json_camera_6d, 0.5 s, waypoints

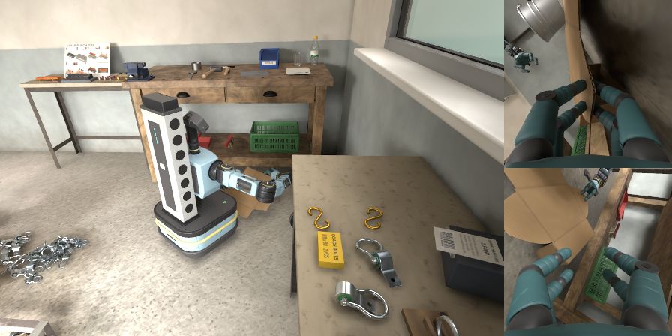R 116 57 1909, -42 -1 91, -40 -90 -20, 45, tips 18 -30 131, 19 31 131, -19 30 131, -19 -31 131. L -195 141 2289, 93 25 -27, 15 44 89, 0, tips 19 6 131, 19 -8 130, -19 -8 131, -19 6 130. Base. Camera 1327, -4 -87 -49
{"right": {"position": [0.116, 0.057, 1.909], "rotation": [-0.818, 0.443, -0.367, -0.397, -0.897, -0.196], "gripper": 0.045, "thumb": [0.018, -0.030, 0.131], "index": [0.019, 0.031, 0.131], "middle": [-0.019, 0.030, 0.131], "ring": [-0.019, -0.031, 0.131]}, "left": {"position": [-0.195, 0.141, 2.289], "rotation": [-0.338, 0.864, -0.373, 0.145, 0.439, 0.886], "gripper": 0.000, "thumb": [0.019, 0.006, 0.131], "index": [0.019, -0.008, 0.130], "middle": [-0.019, -0.008, 0.131], "ring": [-0.019, 0.006, 0.130]}, "base": [0.000, 0.000, 0.000]}

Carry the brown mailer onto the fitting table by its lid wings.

{"right": {"position": [0.115, 0.057, 1.909], "rotation": [-0.817, 0.446, -0.365, -0.402, -0.895, -0.193], "gripper": 0.044, "thumb": [0.018, -0.031, 0.131], "index": [0.019, 0.031, 0.131], "middle": [-0.019, 0.031, 0.131], "ring": [-0.019, -0.031, 0.131]}, "left": {"position": [-0.216, 0.144, 2.296], "rotation": [-0.342, 0.862, -0.373, 0.148, 0.441, 0.885], "gripper": 0.000, "thumb": [0.019, -0.005, 0.126], "index": [0.019, 0.006, 0.123], "middle": [-0.019, 0.008, 0.123], "ring": [-0.019, -0.007, 0.123]}, "base": [0.000, 0.000, 0.000]}
